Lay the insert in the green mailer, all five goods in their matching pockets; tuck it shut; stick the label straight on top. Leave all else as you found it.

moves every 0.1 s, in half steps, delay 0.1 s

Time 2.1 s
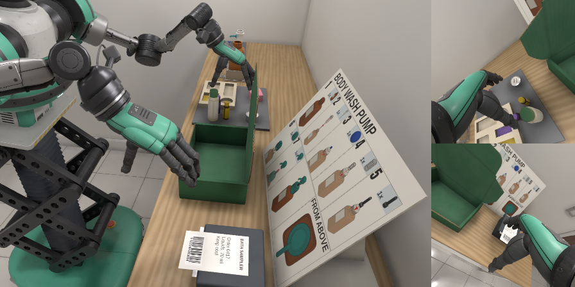C536 R478589352501600500600499494096t515488623i521606624m504606625r487607622l472604602e377551317 L516606472499600500400499506096t515512623i521394624m504394625r487393622l472396602e442600528

hold
R500494500 L500494500
R498480501e498484501 L498478501e496490491
R497462499e496466500 L498460501499500498500e492476484
R496446500499500498500e493444503 L497444499e488462481
R496444500e493434505 L496444501e491456482
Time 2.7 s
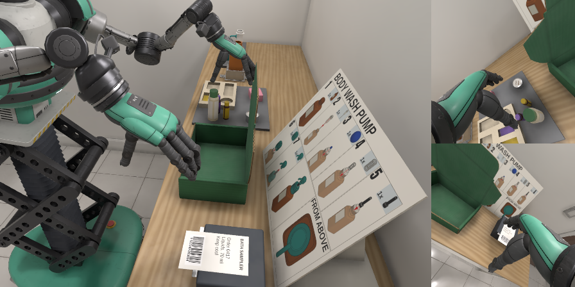C536 R478582352501600500600499494096t515488623i521606624m504606625r487607622l472604602e376545317 L516599472500600499400500506096t515512623i521394624m504394625r487393622l472396602e441596526

R498450501e494428507 L498450501e492456484
R502454499e494428507 L503456501e491458487
R503460501e494430507 L502460499e491458488
R502462499e496434506 L500462500e489460489
R500460500e496432506 L500460500e489460489
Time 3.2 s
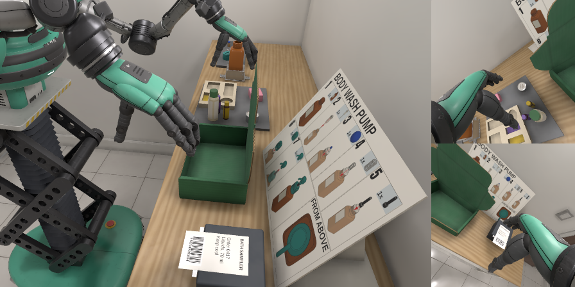C536 R478571352501600500600499494096t515488623i521606624m504606625r487607622l472604602e375527319 L516587472500600500400500506096t515512623i521394624m504394625r487393622l472396602e439585522

R500456500e497430508 L500458500e491458487
R500460500e498432507 L500462500e491460487
R500472500e500438506 L500474500501500502500e487466488
R502488499e501462504 Le491484488
L502498499
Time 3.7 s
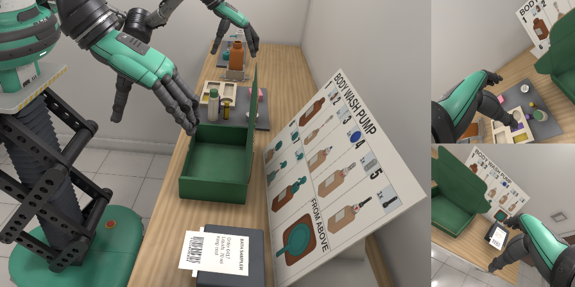C536 R478562352501600500600499494096t515488623i521606624m504606625r487607622l472604602e374511321 L516579472499600500400499506096t515512623i521394624m504394625r487393622l472396602e436576519

R500506500501500502500
hold
L500496500
hold
B499497499
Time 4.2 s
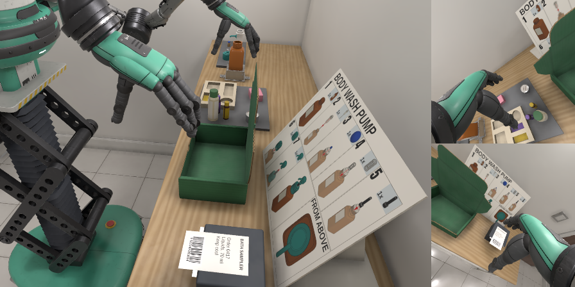C536 R478563352500600500600500494096t515488623i521606624m504606625r487607622l472604602e375512321 L516580472499600500400499506096t515512623i521394624m504394625r487393622l472396602e436577519

B498489497
R499498498 B496477494
B494467492
B492461490
B493462490
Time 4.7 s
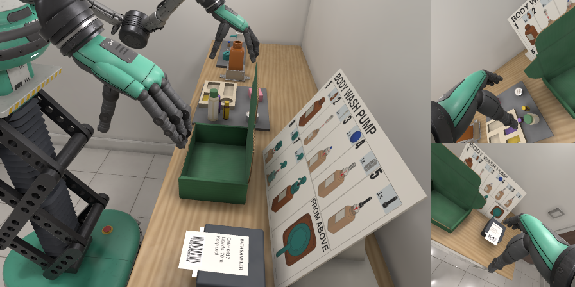C536 R473563338500600500600500492096t515488623i521606624m504606625r487607622l472604602e369511309 L514580458499600500400499508096t515512623i521394624m504394625r487393622l472396602e435577506

B494469491
B496481495
hold
hold
hold
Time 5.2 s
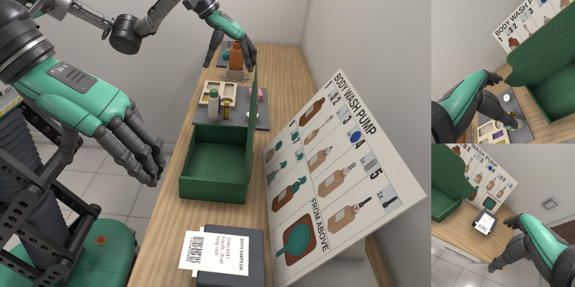C536 R469563328501600501600499490096t515488623i521606624m504606625r487607622l472604602e364512300 L511579446499600500400499510096t515512623i521394624m504394625r487393622l472396602e433576496

hold
hold
hold
hold
hold
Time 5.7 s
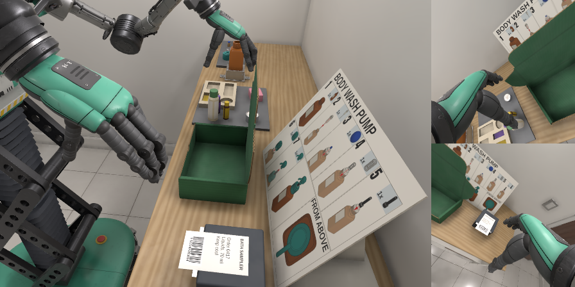C536 R469563327501600500600500490096t515488623i521606624m504606625r487607622l472604602e364511301 L511579446499600500400499510096t515512623i521394624m504394625r487393622l472396602e433577496

hold
R501498502
hold
R499500498i499500500m500495500r500499500
Ri497500500m500471496r500482501l500495503
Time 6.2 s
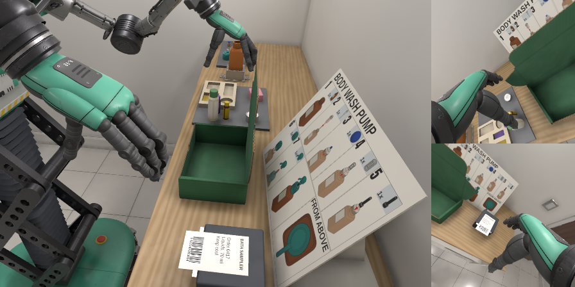C536 R469563328501600500600500490096t515488623i521606624m504605625r487606622l472604602e365511301 L511580447499600500400499510096t515512623i521394624m504394625r487393622l472396602e433576496

Ri496500500m501447477r501452490l503467506
Ri495500500m502449460r502439461l507440489
Rm502471457r502459450l507445459
Rm501491473r501485464l502473455
Rm500499490r501498482l501496472
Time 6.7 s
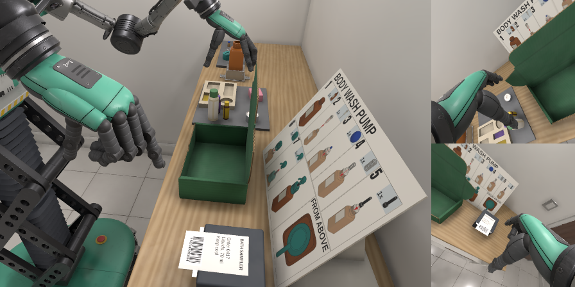C536 R469563328501600500600500490072t515488623i515605624m506544578r490541574l479537570e364511301 L511580447499600500400499510096t515512623i521394624m504394625r487393622l472396602e433576496

Rm500500497l500501491
Rr500500495l500501497
Rr500500498l500500498
R500500506506502500500
R500504517516506498500
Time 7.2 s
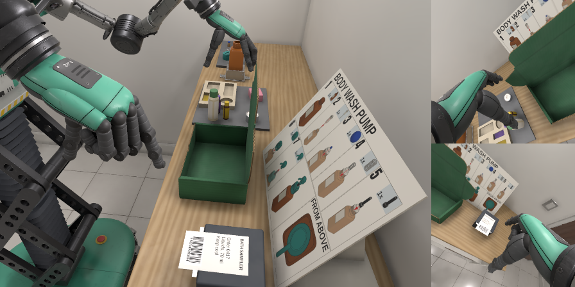C536 R469563328501600502599500490072t515488623i515605624m506544575r490540566l478539560e364512301 L511580447499600500400499510096t515512623i521394624m504394625r487393622l472396602e433576496

R503506529529510497500l501500500e497510497
R504508544544516498500e496514495
R508504555559522499500e498518494
R511498567573528500500e496528491
R515488572586536501500e495532491
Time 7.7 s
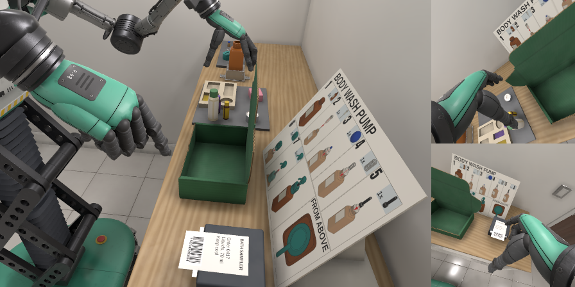C536 R471564341505591541597506476072t515488623i515605624m506544575r490540566l479539560e364516299 L511580447499600500400499510096t515512623i521394624m504394625r487393622l472396602e433576496

R519476572600542504500e496540491
R523464566613548510500e496546491
R532452554624552516500e494548490
R537446535633556524500e499554492
R544446509643560533500e497558493
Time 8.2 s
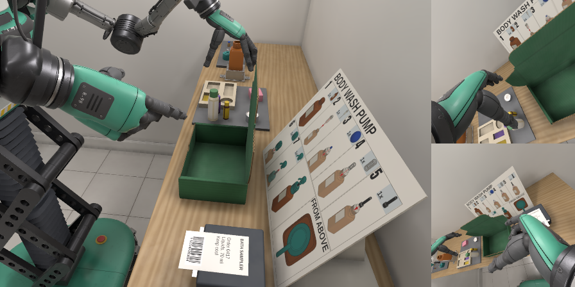C536 R478551358530519593579550464072t515488623i515605624m506544575r490540566l479539560e363527297 L511580447499600500400499510096t515512623i521394624m504394625r487393622l472396602e433576496

R549454483653562540500e500558496
R552476456657562547500
R550510436663562555500
R547544426667562560500
R535586429666564565500
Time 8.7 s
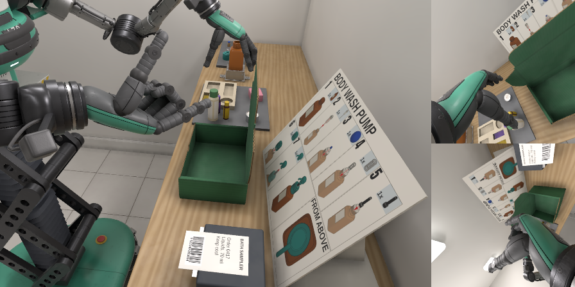C536 R493546344581447526542583537072t515488623i515605624m506544575r490540566l479539560e364542297 L511580447499600500400499510096t515512623i521394624m504394625r487393622l472396602e433576496

R517626444664564570500e514562509
R500640468657562568500e514554509
R489616489645558560500e516542509
R486584497632556552500e518532508
R489558494622558545500e522518507
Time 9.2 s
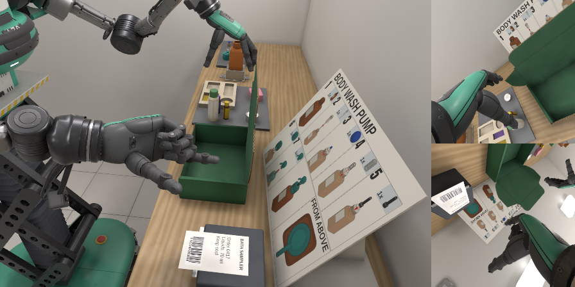C536 R494578333583523449549513586072t515488623i515605624m506544575r490540566l479539560e368555299 L511580447499600500400499510096t515512623i521394624m504394625r487393622l472396602e433577496

R491542488615562543500e524512506
R489530494610564541500e526508505
R485522506601562540500e526506505
R482514520592556538500e526504505
R480506527581550537500e526502505
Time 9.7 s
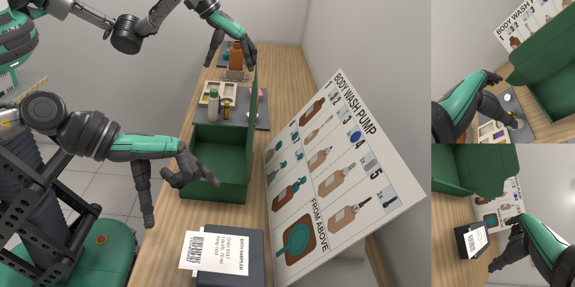C536 R489588334538588471588475540072t515488623i515605624m506544575r490540566l479539560e374557300 L511579447499600500400499510096t515512623i521394624m504394625r487393622l472396602e433576496

R480502531571546535500e523502504
R482496532562540532500e523498504
R482494532552534529500e519500504
R483492528542528527500e517500504
R485492523532522522500e511498502
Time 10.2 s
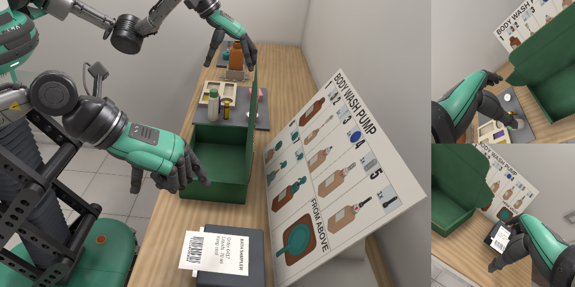C536 R483588344509599514600492498072t515488623i515605624m506544575r490540566l479539560e379558301 L511580447499600500400499510096t515512623i521394624m504394625r487393622l472396602e433577496

R491490516521514515500
R494494511512508510500
R498498505506504504500
hold
R500500500
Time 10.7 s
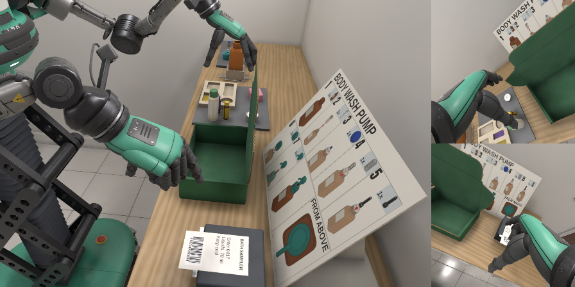C536 R482587347502597524599500490072t515488623i515605624m506544575r490540566l479539560e380557301 L511580447499600500400499510096t515512623i521394624m504394625r487393622l472396602e433576496

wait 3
Lm500503500
Li498500500m500520498r500513502l500503502
Li496500500m500547483r500540494l502524507
Li495500500m502554459r502560468l506556494
Lm502537455r503549450l507559464
Li498500500m502513470r502522455l504535454
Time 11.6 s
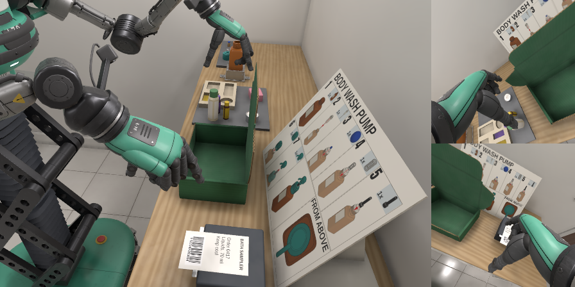C536 R482587347502597524599500490072t515488623i515605624m506544575r490540566l479539560e380557301 L511580447499600500400499510074t515512623i516395624m505450595r488450601l476442604e433576496

Lr501504477l501507469
Lm500500496l500499487
Lr500500498l500499496
Ll501500498
Lr500499499l501500499
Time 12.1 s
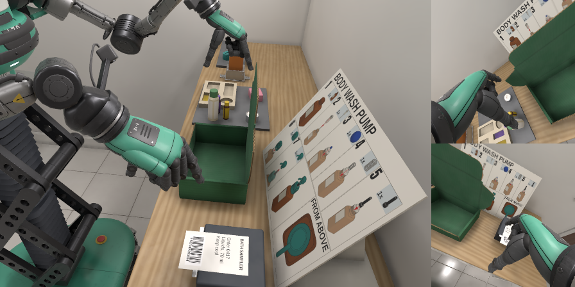C536 R482587347502597524599500490072t515488623i515605624m506544575r490540566l479539560e380557301 L511580447499600500400499510072t515512623i515394624m506456574r490460566l479461560e433576496

hold
Ll500500499
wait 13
L499482503t500497501i500503501
L500468511t500491502i500508502
L498480535t500489501i500511501
L498510563t500488500i500513500
L499536582t500490500i500511500
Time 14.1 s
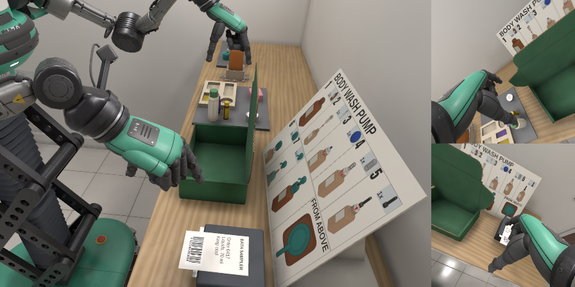C536 R482587346502597524599500490072t515488623i515605624m506544575r490540566l479539560e380557301 L511576451499600500400499510056t515502625i515405626m506456574r490460566l479461560e433576500

L500550588t500489500i500512500
L500556588t500487500i500513500
L500556588t500489500i500512500
L497554587t500490500i500505500
L498554589t500493500i500504500
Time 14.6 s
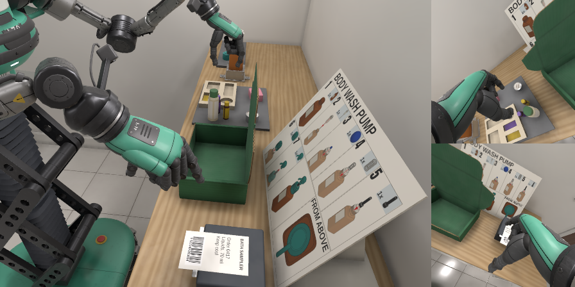C536 R482587347502597524599500490072t515488623i515605624m506544575r490540566l479539560e380557301 L511589473499600500400499510029t515484625i515425625m506456574r490460566l479461560e421582513

L498552591t500495499i500509499m500500499r500500499l500500499
L500552590t500501500i500502500m500501500r500501500l501500500
L500550590t500496499i500504499l501500500
L500550590t500499500i500498500m500500501
L498548591
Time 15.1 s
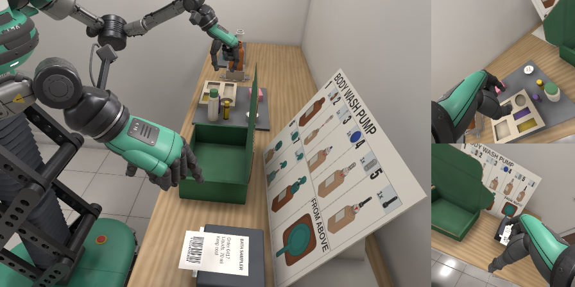C536 R482587347502597524599500490072t515488623i515605624m506544575r490540566l479539560e380557301 L511602495499600500400499510019t515478624i516430625m506457574r490460566l479461559e411583523

L498550589500502500500r500499500
L499554575t500501500
L501558558
L501554532
L501542513
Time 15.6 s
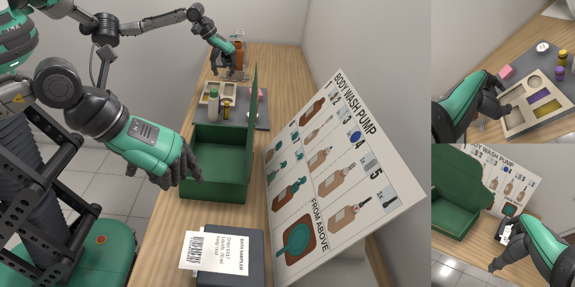C536 R482587347502597524599500490072t515488623i515605624m506544575r490540566l479539560e380557301 L510616514499600499401499511021t515479624i516428625m506457574r490460566l479461559e405584527

L500524500
hold
hold
hold
hold
hold
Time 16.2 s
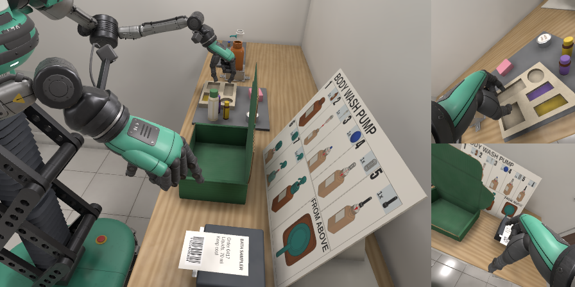C536 R482587347502597524599500490072t515488623i515605624m506544575r490540566l479539560e380557301 L510620515499600500401499510021t515479624i516428625m506457574r490460566l479461559e404584526

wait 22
L496516501t500498500i499502500
L494532502t500492499i500507499m500500499r500500499
L494542500t500498500i500501500m500500499r499500500
L498536501t501493499i501506499r500500499
L498526501t500502501i500498501m500500501r500500501
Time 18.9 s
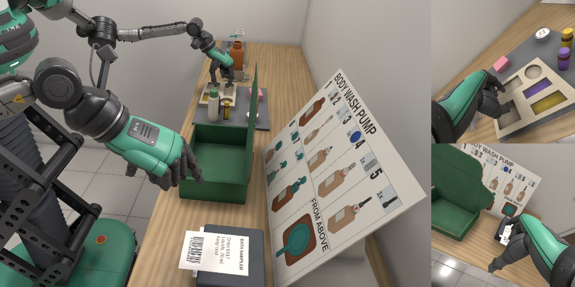C536 R482587347502597524599500490072t515488623i515605624m506544575r490540566l479539560e380557301 L509627515499600500401499510014t515474624i516432625m506457574r490460566l479461559e403586525

L500516500i499498501
hold
hold
hold
Lr500500499
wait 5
Li500500499
hold
hold
hold
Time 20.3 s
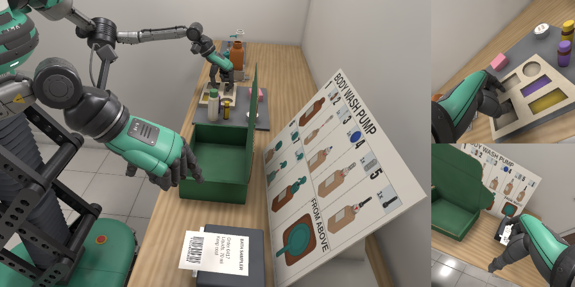C536 R482587347502597524599500490072t515488623i515605624m506544575r490540566l479539560e380557301 L509629515499600500401499510017t515476625i515430626m506457574r490460566l479461559e402587525

Li500500501
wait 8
Li499500499
Lt500496500i500504500
Lt500494500i500505500
Lt500494500
Lt500494500i500506500
Lt500495500i500505500
Lt500495500i501506500
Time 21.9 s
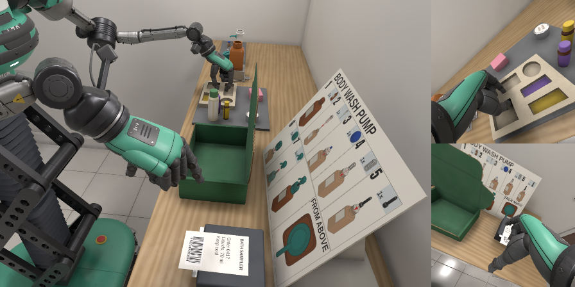C536 R482587347502597524599500490072t515488623i515605624m506544575r490540566l479539560e380557301 L509629515499600500401499510007t515469625i515436626m506457574r490460566l479461559e402587525

Lt500497499i500503499
Lt500492497i501508497m500500499r500500499l500500499
Lt501487496i502513496m500500497r500500497l500500498
Lt501484495i502515495l500500497
L498496501m500500497r500500497
L498480501m500500497r500500497l501499497
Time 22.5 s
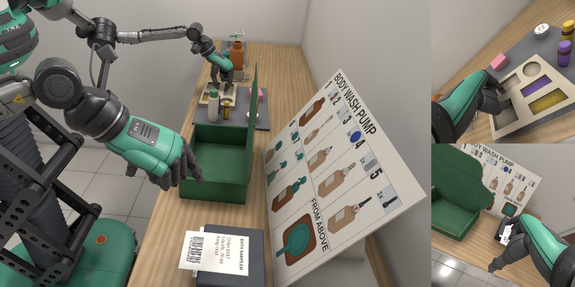C536 R482587347502597524599500490072t515488623i515605624m506544575r490540566l479539560e380557301 L509629515499600500401499510005t515467625i515439625m506456572r490460563l479461557e402587525

L500458500m500500497r500500497
L502430499
L500410500t502485495m500500497r500500497l500500498
L500392500
L501386497m500500497r500499497l500500498
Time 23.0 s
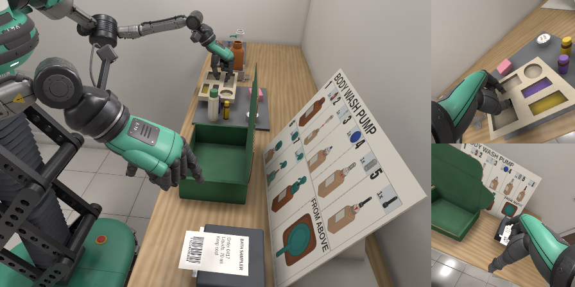C536 R482587347502597524599500490072t515488623i515605624m506544575r490540566l479539560e380557301 L509614515499600500401499510004t515467624i515439625m506456568r491460559l479460553e405582528

L500390478
L499406453m500500497l500499499
L499442419r499499499
L500476395500498500500
L499500380m500499499r499498499l500499499
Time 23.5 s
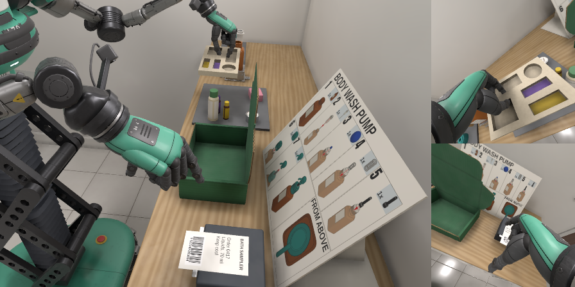C536 R482587347502597524599500490072t515488623i515605624m506544575r490540566l479539560e380557301 L510593504499600500401499510004t515467624i515439625m506456564r490459557l479459551e413579526

L498504379
L498506379
L497508381
L497510381
L494510380
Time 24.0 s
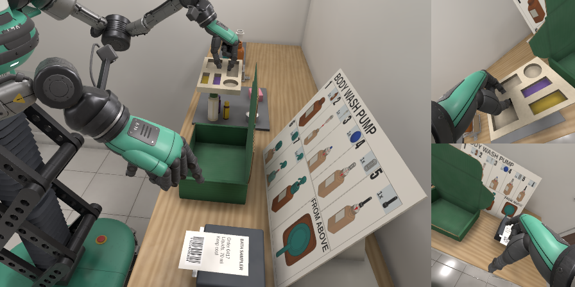C536 R482587347502597524599500490072t515488623i515605624m506544575r490540566l479539560e380557301 L509594473499600500400499509005t515467624i515439625m506455563r490457556l478458551e420583513

L494512380
L495512382
L493514383
L491516381
L491516381
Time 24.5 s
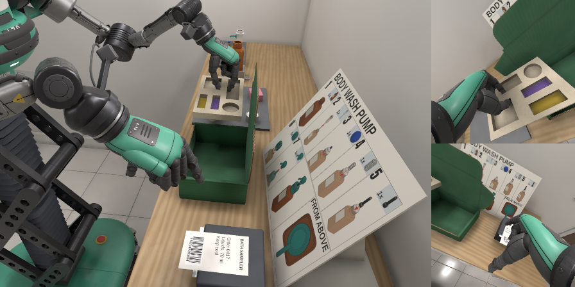C536 R482587347502597524599500490072t515488623i515605624m506544575r490540566l479539560e380557301 L508598443499600500400499510005t515467624i515439625m506455563r490457556l478458551e427585495

L491518383e520494430
L492524391e523484448
L493534409e516486457
L495542442
L499542475
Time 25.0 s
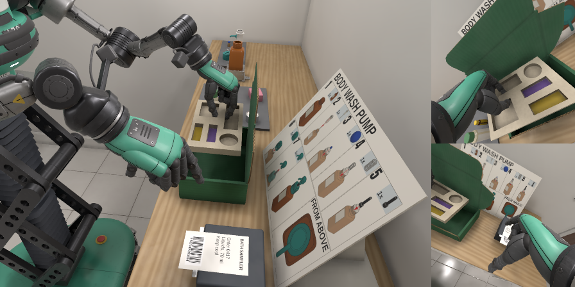C536 R482587346502597524599500490072t515488623i515605624m506544575r490540566l479539560e380557301 L506604417499600501400499510005t515467624i515439625m506455563r490457556l478458551e431583482

L500530496
hold
hold
hold
hold
